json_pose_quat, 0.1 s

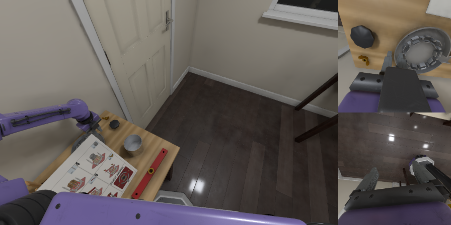R 450 -670 354, 0 0 -100, -100 6 0, 94. L 435 435 52, 0 0 -100, -91 40 0, 18. Base. Head 6 54. Camera 123 7 722, 58 6 -81, 10 -100 0
{"right": {"position": [0.450, -0.670, 0.354], "rotation": [0.001, -0.687, 0.727, 0.002], "gripper": 0.094}, "left": {"position": [0.435, 0.435, 0.052], "rotation": [0.001, -0.546, 0.838, 0.002], "gripper": 0.018}, "base": [0.000, 0.000, 0.000], "head": [0.098, 0.948]}

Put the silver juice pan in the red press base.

{"left": {"position": [0.433, 0.433, 0.026], "rotation": [-0.001, -0.549, 0.836, -0.001]}}
